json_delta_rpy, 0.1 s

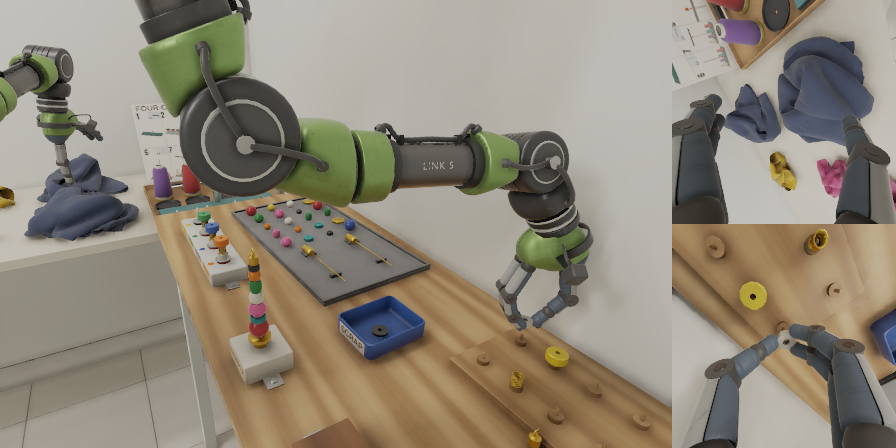R 406 -599 58, -3 8 -100, -38 92 9, 10, tips 0 -14 145, 12 14 146, -12 13 146. L 520 466 149, 49 27 -83, -80 -25 -55, 126, tips 0 75 145, 12 -74 147, -12 -74 147. Base. Camera -157 -542 419, 84 37 -40, 41 -91 1

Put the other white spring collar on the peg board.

{"right": {"position": {"x": 0.0, "y": 0.2, "z": -5.4}, "grip": 0.00}}
